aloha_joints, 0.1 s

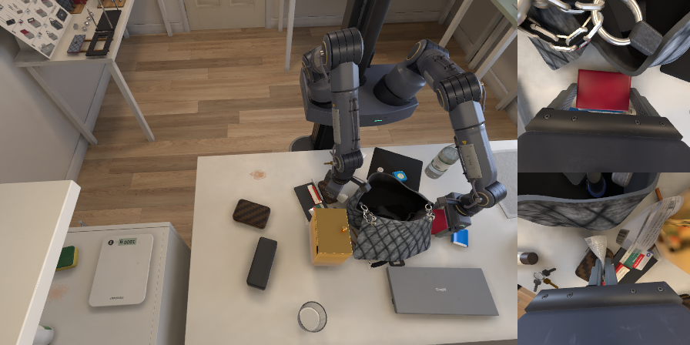R joints -14 49 -16 98 -14 35 -40, 488 -177 805, 0 0 -100, 81 -58 0, 4. L joints -20 75 -52 66 -135 -60 52, 600 190 774, -3 -14 -99, -98 20 0, 98. Torso joints 504. Base. Camera 962 -458 1746, -52 1 -85, 4 100 -1
[-0.352, 1.310, -0.910, 1.146, -2.350, -1.040, 0.906, 0.89, -0.236, 0.857, -0.276, 1.714, -0.253, 0.617, -0.691, 0.04, 0.504, 0.000, 0.000, 0.000]

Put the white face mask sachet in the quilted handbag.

[-0.352, 1.310, -0.910, 1.146, -2.350, -1.040, 0.905, 0.87, -0.259, 0.788, -0.273, 1.712, -0.252, 0.695, -0.691, 0.05, 0.504, 0.000, 0.000, 0.000]
